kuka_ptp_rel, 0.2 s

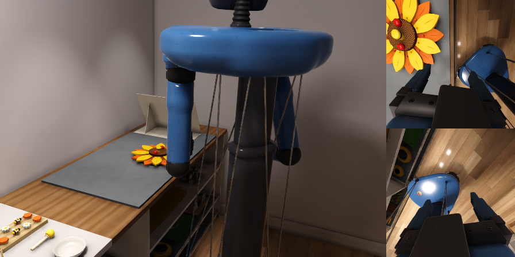R joints 0 -32 128 0 -96 0, 240 -215 768, 0 0 -100, 0 -100 0, 94. L joints -24 -14 136 0 -105 -34, 356 92 885, 26 -11 -96, -83 -53 -17, 94. Torso joints 657. Base. Camera -1100 683 1527, 87 -39 -32, -40 -92 4

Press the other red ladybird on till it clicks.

END
